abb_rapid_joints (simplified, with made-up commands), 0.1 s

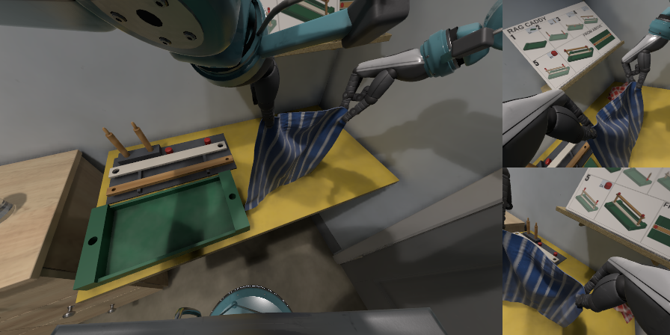R joints 97 67 -62 113 99 -70 29, 499 -223 260, -14 31 -94, 91 42 1, 0, tips 15 39 125, 16 53 126, 7 45 63. L joints 128 16 -79 122 76 -92 110, 416 -39 316, 10 -25 -96, -99 2 -11, 0, tips 15 -40 125, 17 -51 126, 6 -45 63. Torso joints 214. Base. Head -2 52. Camera 183 -3 480, 62 -2 -79, -4 -100 0
T_ROB_R: MoveAbsJ [97.0,66.7,-62.3,112.6,98.5,-70.2,28.8], v10, fine, tool0;
T_ROB_R: g_MoveTo 0.0;
T_ROB_R: Set_thumb [15.2,39.4,125.2];
T_ROB_R: Set_index [16.4,52.5,125.9];
T_ROB_R: Set_middle [6.5,44.9,62.8];
T_ROB_L: MoveAbsJ [128.5,16.1,-78.7,122.2,75.8,-92.2,110.4], v10, fine, tool0;
T_ROB_L: g_MoveTo 0.0;
T_ROB_L: Set_thumb [15.0,-39.8,125.4];
T_ROB_L: Set_index [16.6,-51.4,125.6];
T_ROB_L: Set_middle [6.2,-44.9,62.9];
Set_torso [213.7];
Set_base [0.0,0.0,0.0];
Set_head [-2.0,52.0];

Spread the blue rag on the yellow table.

T_ROB_R: MoveAbsJ [103.6,68.8,-62.5,114.3,97.2,-76.8,28.4], v300, fine, tool0;
T_ROB_R: g_MoveTo 0.6;
T_ROB_R: Set_thumb [16.7,53.1,120.5];
T_ROB_R: Set_index [19.2,39.5,121.2];
T_ROB_R: Set_middle [6.5,44.1,63.3];
T_ROB_L: MoveAbsJ [126.4,18.7,-79.2,126.5,74.1,-91.0,113.2], v200, fine, tool0;
T_ROB_L: Set_thumb [16.2,-54.0,120.7];
T_ROB_L: Set_index [18.6,-39.2,121.4];
T_ROB_L: Set_middle [6.2,-44.1,63.4];
Set_base [-0.3,0.2,0.0];
Set_head [-2.0,51.9];
